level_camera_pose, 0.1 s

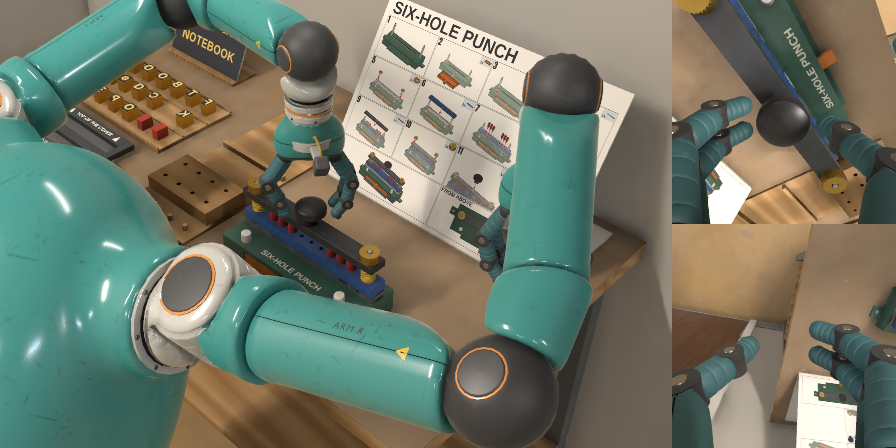R 215 696 759, 0 100 0, -86 0 50, 40, tips 0 -29 146, 12 28 146, -12 28 146. L -30 783 990, 0 100 0, -98 0 -17, 52, tips 0 35 145, 12 -33 147, -12 -34 147. Base. Camera 909, 0 64 77, 100 -1 0
R554674440500600500414500550040t500500500i500500500m500500500 L493696498500600500402500483052t500500500i500500500m500500500 B500500500

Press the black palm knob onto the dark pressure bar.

L493696498500600500402500483054t500501501i500498500m500498500
